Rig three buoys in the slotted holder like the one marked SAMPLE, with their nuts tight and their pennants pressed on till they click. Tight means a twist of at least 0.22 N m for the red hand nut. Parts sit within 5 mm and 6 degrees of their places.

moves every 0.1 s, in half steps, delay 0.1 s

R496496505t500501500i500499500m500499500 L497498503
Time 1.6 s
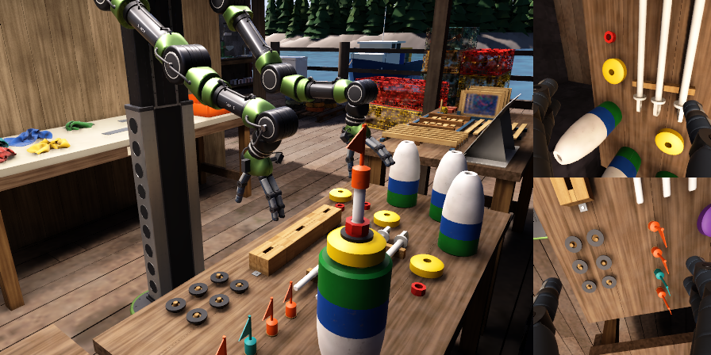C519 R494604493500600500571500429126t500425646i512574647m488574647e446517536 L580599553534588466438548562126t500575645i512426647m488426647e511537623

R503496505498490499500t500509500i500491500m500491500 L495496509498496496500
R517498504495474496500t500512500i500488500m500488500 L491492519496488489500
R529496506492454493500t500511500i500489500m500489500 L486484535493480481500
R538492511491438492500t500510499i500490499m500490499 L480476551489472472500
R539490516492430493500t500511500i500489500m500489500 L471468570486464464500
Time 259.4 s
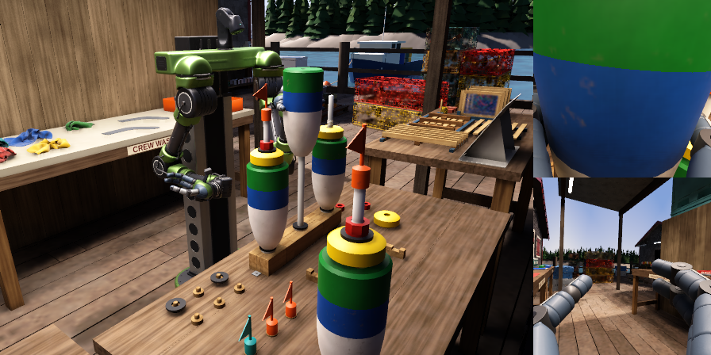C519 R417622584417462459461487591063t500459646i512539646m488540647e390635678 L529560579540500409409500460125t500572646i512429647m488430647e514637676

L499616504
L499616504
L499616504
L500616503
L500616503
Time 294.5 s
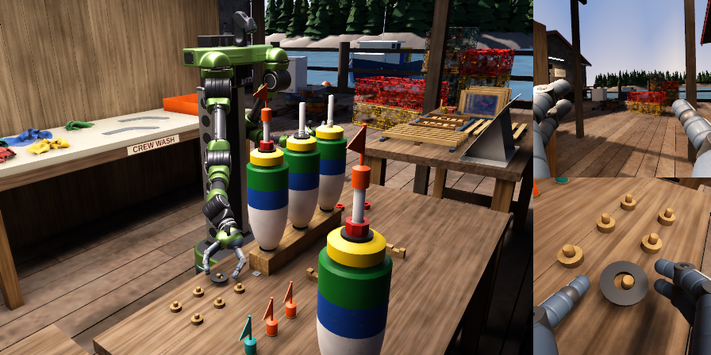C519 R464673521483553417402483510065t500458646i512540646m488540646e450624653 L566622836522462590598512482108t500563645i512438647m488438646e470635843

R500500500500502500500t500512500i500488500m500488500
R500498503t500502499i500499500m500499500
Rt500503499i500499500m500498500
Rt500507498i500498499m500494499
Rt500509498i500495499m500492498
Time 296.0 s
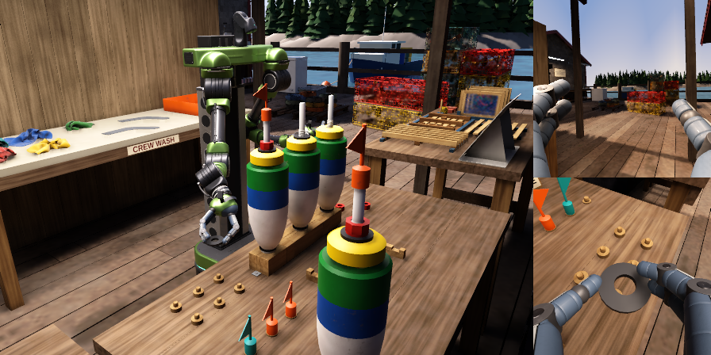C519 R460639530485557419401489510041t500471645i512524645m488534647e447630660 L566622836522462590598512482108t500563645i512438647m488438646e470635843

R502354571507506492500
R512354571505506494500
R521354574505506494500
R534356571505508494500
R543358569504510495500
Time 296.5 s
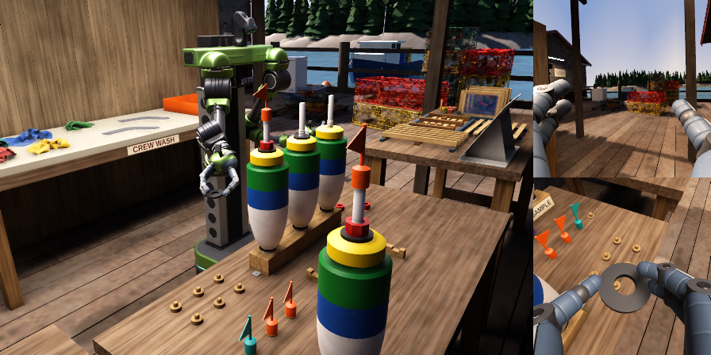C519 R462607546485562423401494514041t500471645i512524645m488533647e449627656 L566622836522462590598512482108t500563645i512438647m488438646e470635843

R557362565504512495500
R571366561503512497500
R586372556503514497500
R595378553501514498500
R602384551500514497500
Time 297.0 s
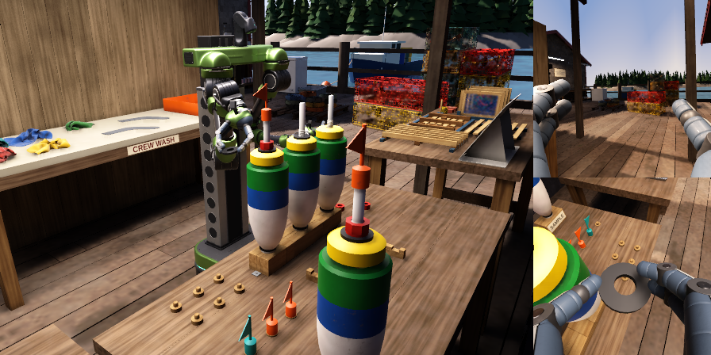C519 R477577560479564426403496524041t500471645i512524645m488533647e464613647 L566622836522462590598512482108t500563645i512438647m488438646e470635843

R607388550498514499500
R610392553498516499500
R613396556497516500500
R615402560496514502500
R617412567496514502500
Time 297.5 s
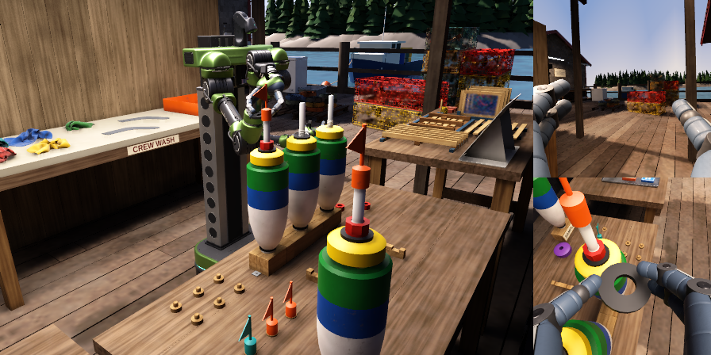C519 R501553571471564428406497535041t500471645i512524645m488533647e488595646 L566622836522462590598512482108t500563645i512438647m488438646e470635843

R620428575495512503500
R622444585496510505500
R623466593498508509500
R623484599499508510500
R621500605500506513500
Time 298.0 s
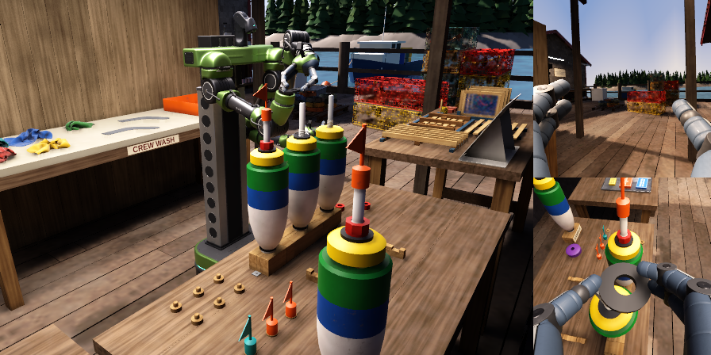C519 R529540589463561430410495543041t500471645i512524645m488533647e512584661 L566622836522462590598512482108t500563645i512438647m488438646e470635843

R618508605498504514500
R610516603498502514500
R598518595497502513500
R578520581498502511500
R559518564498502509500
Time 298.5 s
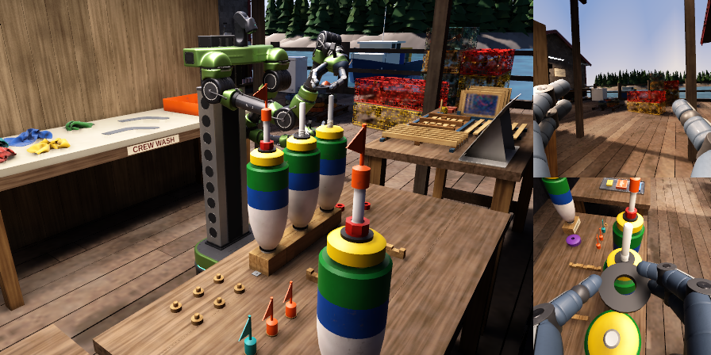C519 R554543612454555430412486546041t500471645i512524645m488533647e526583681 L566622836522462590598512482108t500563645i512438647m488438646e470635843

R534510537
R514504517
hold
Rt500507499i500499500m500486497
hold
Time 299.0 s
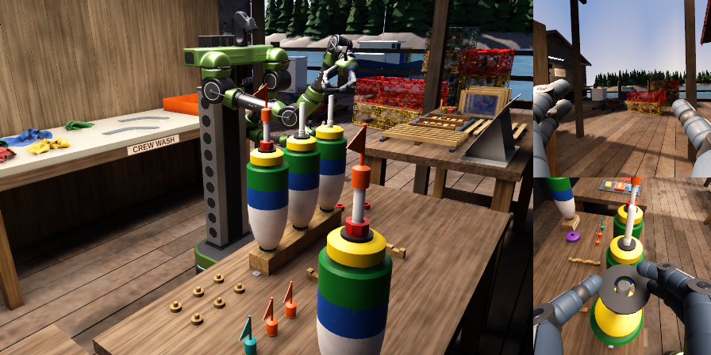C519 R561545618452553430413483547041t500471645i512523645m488533647e528583685 L566622836522462590598512482108t500563645i512438647m488438646e470635843

hold
hold
R496500499
R494500498
hold
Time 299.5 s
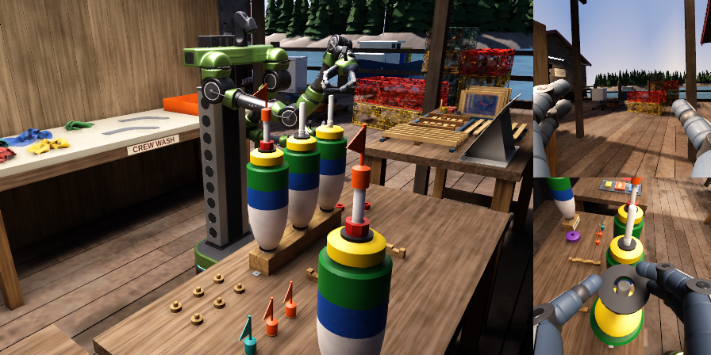C519 R560545618452553430413483547041t500470645i512523645m488533647e528584685 L566622836522462590598512482108t500563645i512438647m488438646e470635843

hold
hold
R491506495504500498500
R486512488505500497500
R486516488505500497500
R492516493
